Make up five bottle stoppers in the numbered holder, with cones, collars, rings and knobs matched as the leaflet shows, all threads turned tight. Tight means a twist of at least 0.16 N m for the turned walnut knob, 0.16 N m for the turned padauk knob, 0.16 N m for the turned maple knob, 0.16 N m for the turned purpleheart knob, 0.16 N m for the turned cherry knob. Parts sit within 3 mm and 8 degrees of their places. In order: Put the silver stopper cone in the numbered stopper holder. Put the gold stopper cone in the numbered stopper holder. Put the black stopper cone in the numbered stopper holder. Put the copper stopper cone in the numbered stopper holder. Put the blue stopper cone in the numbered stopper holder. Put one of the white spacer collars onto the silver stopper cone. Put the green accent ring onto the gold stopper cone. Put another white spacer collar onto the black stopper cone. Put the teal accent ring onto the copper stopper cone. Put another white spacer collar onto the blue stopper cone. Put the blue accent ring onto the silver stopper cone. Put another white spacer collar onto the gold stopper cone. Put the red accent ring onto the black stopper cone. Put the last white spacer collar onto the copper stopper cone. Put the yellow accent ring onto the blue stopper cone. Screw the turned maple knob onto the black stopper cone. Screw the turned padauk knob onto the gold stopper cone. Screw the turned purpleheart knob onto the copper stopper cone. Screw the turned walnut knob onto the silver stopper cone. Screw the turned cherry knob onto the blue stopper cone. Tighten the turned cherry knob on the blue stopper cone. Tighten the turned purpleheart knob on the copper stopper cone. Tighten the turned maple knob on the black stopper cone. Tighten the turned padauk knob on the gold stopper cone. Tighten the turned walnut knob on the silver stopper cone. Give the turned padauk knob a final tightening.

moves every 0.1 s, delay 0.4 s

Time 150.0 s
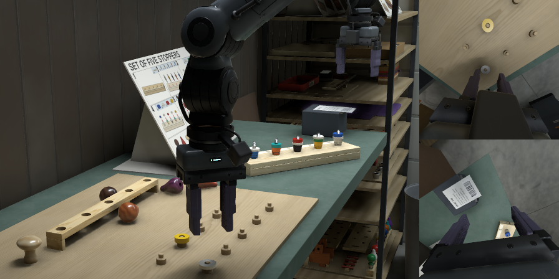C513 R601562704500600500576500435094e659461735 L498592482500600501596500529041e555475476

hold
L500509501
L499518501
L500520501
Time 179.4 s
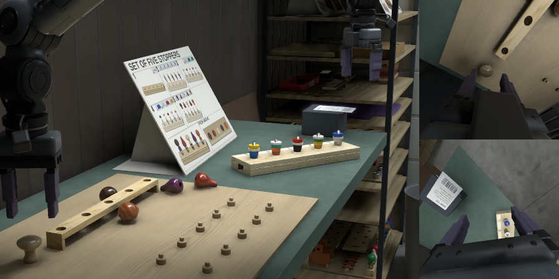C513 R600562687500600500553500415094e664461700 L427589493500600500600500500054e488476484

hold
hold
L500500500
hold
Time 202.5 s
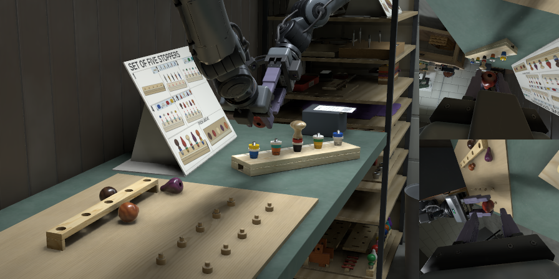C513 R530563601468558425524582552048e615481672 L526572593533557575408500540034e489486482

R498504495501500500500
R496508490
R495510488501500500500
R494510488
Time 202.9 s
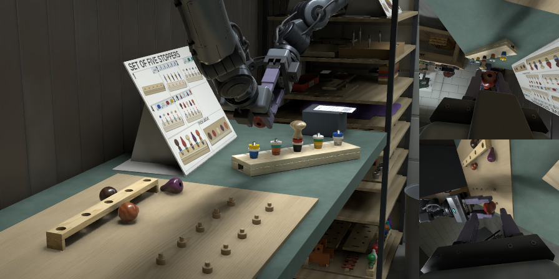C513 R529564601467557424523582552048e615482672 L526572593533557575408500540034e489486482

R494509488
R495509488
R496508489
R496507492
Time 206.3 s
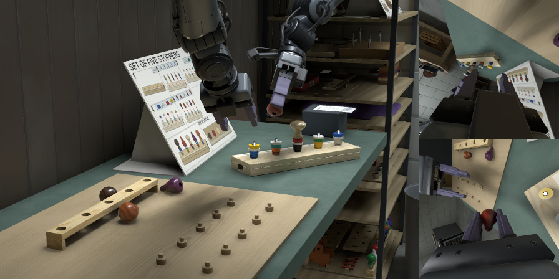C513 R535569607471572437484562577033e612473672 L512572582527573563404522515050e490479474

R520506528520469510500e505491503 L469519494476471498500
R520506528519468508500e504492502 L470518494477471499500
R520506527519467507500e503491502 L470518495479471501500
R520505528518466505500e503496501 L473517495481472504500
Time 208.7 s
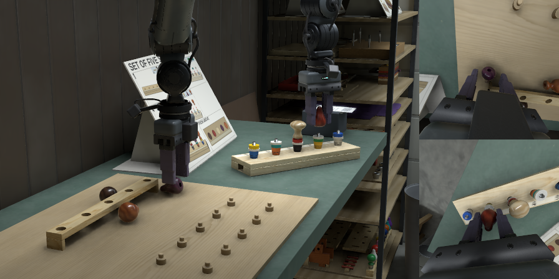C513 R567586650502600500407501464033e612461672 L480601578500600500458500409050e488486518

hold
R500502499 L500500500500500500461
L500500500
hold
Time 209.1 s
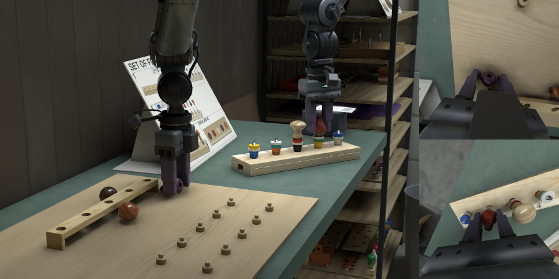C513 R567591650502600500407501464033e610465671 L480605578500600500459500409046e490490520

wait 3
R500502499500523500500e509514505
R500502499500546500500e519524509
R500502499500554500500e522529509
R500502500500555500500
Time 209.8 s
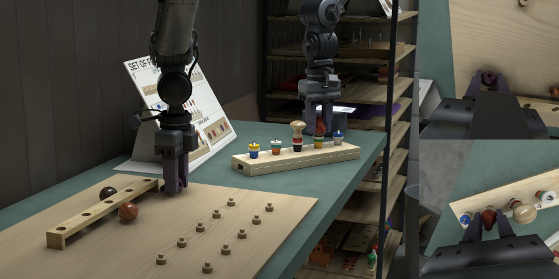C513 R567591650502600500407502464033e610465671 L480605578500600500459500409034e490490520

R500502500499555501500
R500502500500554501500
R500502500500555500500
R500502500500555500500
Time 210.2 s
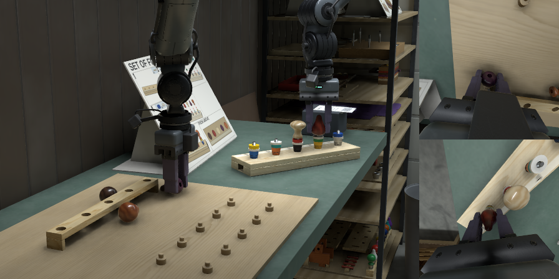C513 R567591650502600500404502528033e616473674 L480605578500600500459500409034e490490520

R501502500500554500500
R501502500500554500500
R501502500500555500500e507510500
R501502500500555500500
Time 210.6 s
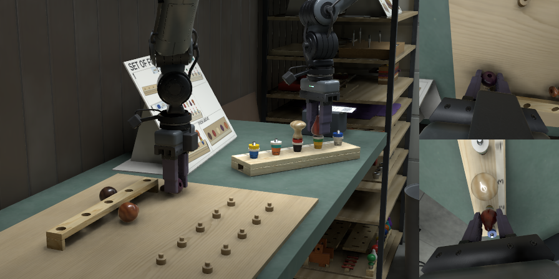C513 R567591650500600498456502590033e622480675 L480605578500600500459500409034e489490520

R501502500500555500500
R501502500500554499500e504508499
R501502500499554499500
R501502500500555500500e503507499
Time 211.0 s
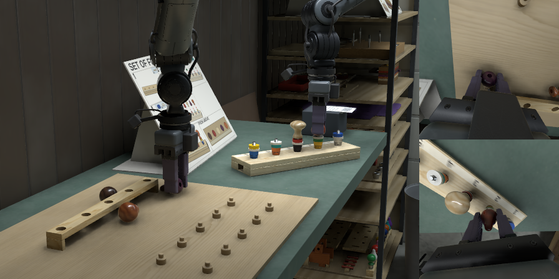C513 R567591650498600499536502593033e626485676 L480605578500600500459500409034e489490520

R501502499500555500500
R501502499500555500500
R501502499499554500500
R501502499499554500500
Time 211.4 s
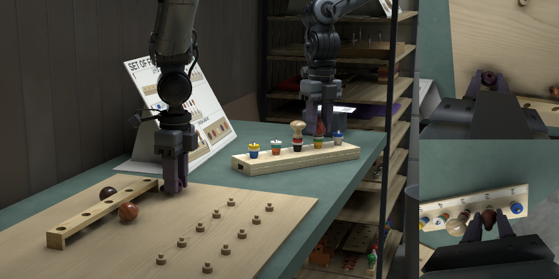C513 R566591650498600500593502537033e629489675 L480605578500600500459500409034e490490520

R501502499499555499500
R501502499499555499500e498506497
R501502499500554500500e496497500
R501502499500555500500
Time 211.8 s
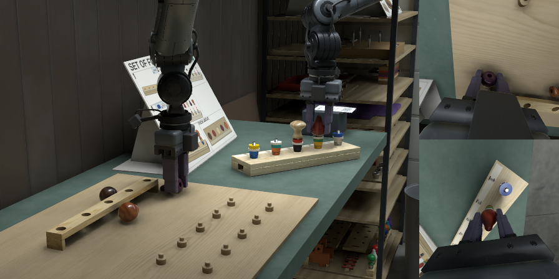C513 R566591650498600502590503457033e630493675 L480605578500600500459500409034e489490520

R501502499499555500500e497501499
R501502499499554500500e495496500
R500502499499554500500
R500502499499554500500e501506498
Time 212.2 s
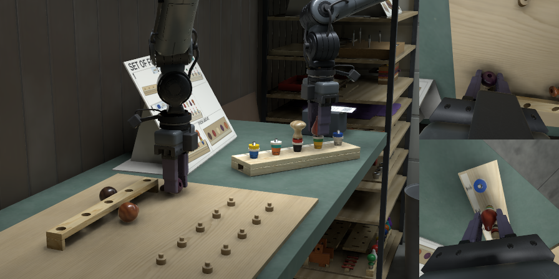C513 R566591650500600503529503404033e630495674 L480605578500600500459500409034e490490520

R500502499500555500500
R500502499500551500500
R500502499500531500500
R500502499499511501500
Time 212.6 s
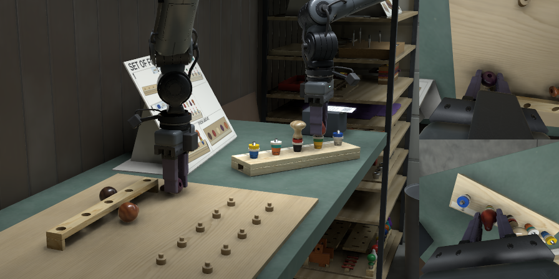C513 R567591650501600502449502414033e629496673 L480605578500600500459500409034e490490520

hold
R500502499500501500500
hold
hold
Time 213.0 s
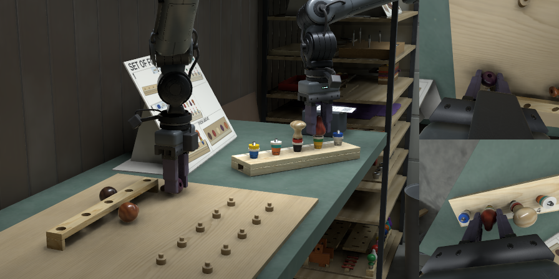C513 R567591650502600501410502457033e629499672 L480605578500600500459500409034e490490520

R500501499
R500500499499500500513
hold
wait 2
R500499500
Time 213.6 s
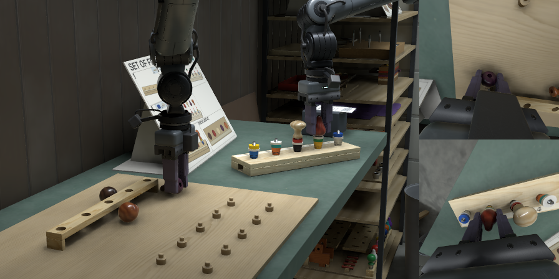C513 R567591650502600501409502458033e630499672 L480605578500600500459500409034e490490520

hold
hold
hold
R500490500500498500500e498488504 L500490500
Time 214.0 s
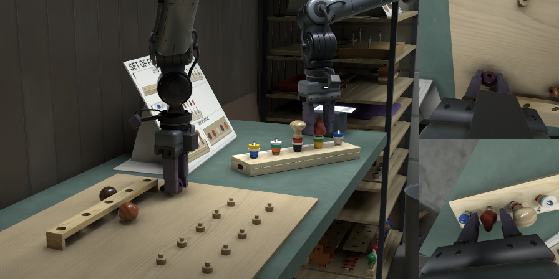C513 R567591650502600500409502458046e630499672 L480605578500600500459500409034e490490520

R499480499500496500500e496478507 L501479500
R495472496499494501500e492472507 L504468502
R493470491498491501500e490470506 L511462503501502499500
R492477489495481503500e495479504 L517468506508513497500
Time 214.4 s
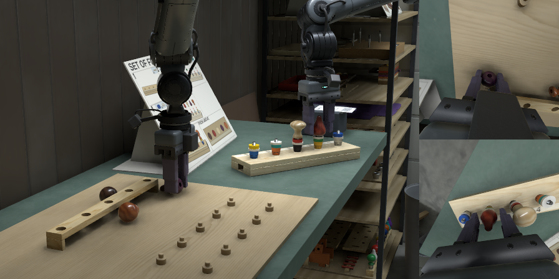C513 R567591650502600500410502457046e630499672 L480605577500600500458500409034e490490520

R491487487493471504500e502490503 L521478508515526496500
R491493486492466506500e503495502 L526485509519531496500
R489494486492464508500e501496501 L529487511521531498500
R489495486493463509500e501497501 L532488512523531500500
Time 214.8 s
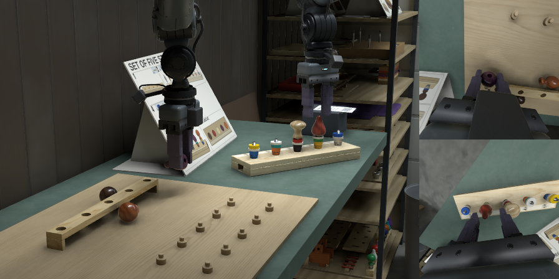C513 R564578647500600498416499446046e627487676 L484590579501600503455503411034e487482516

R488496484494464510500e499498500 L533489512524531502500
R488496483494464511500e499499500 L533490512524530505500
R487496483494464512500e499498500 L533489512525528507500
R488496484495465514500 L534489511526527508500
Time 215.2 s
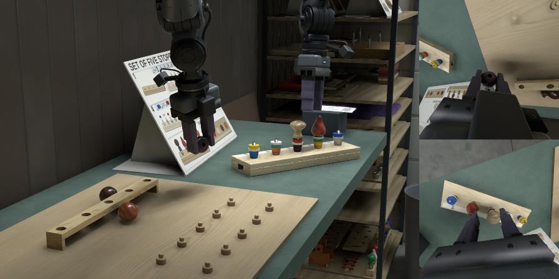C513 R560575641495599485456484412046e628484677 L495583583512595529421526445034e485478501

R487496484496465515500 L533488511527525510500
R487496484497465516500 L531489510527522512500
R487495483497466518500 L527490509525519512500
R488495483497467519500e498498500 L521492507519514509500
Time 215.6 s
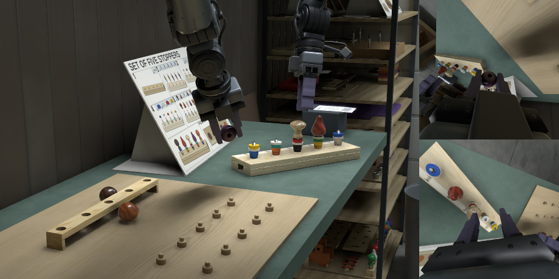C513 R554573634489595472512473404046e627483676 L510578588523581553405530496034e487480489

R488496484498467519500e495498499 L514495505513509506500
R487495484498468521500e496499499 L507498502507504504500
R488496484498469522500 L502500500502501501500
R488496484499469523500
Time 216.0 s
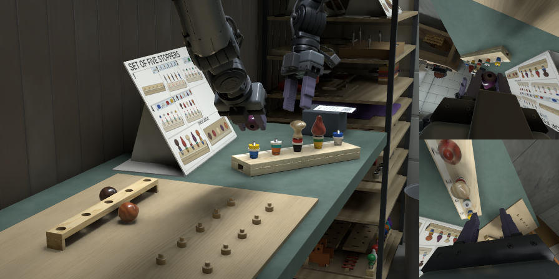C513 R549571626483590460565480427046e626483676 L523573592531562572406507534034e489485482

R487495484500470524500
R488495484501471525500
R488495484501472526500
R488495484501473526500
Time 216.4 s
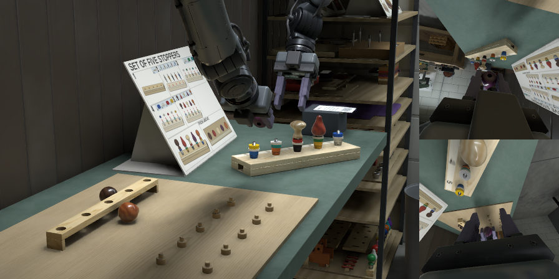C513 R543570619478583448594505467046e625482676 L526572593533557576408500540034e490487481

R488495484502473527500e491499497
R488495484502474529500e491500497
R487495485502476529500e493501497
R489495485502478528500
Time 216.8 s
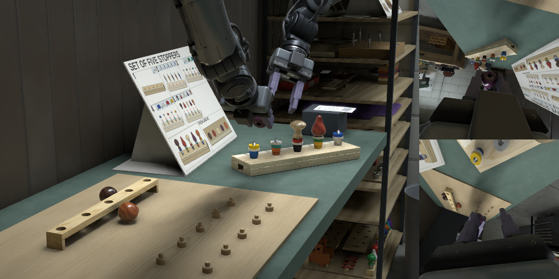C513 R537567612473574438590542510046e623483675 L526572593533557576408500540034e490487481

R490495486502481526500
R492497490502486520500
R495498494502491514500
R498499497501495507500
